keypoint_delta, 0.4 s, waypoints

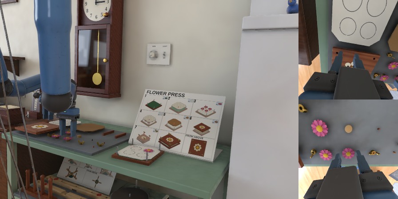R -370 315 1123, 0 100 0, 95 0 -30, 47. L -559 291 1352, 0 100 0, 87 0 -49, 35. Base. Camera 1105, 1 12 99, 100 -5 0

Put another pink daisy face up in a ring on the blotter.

R500515500500501500500501500 L500500500 B500500500
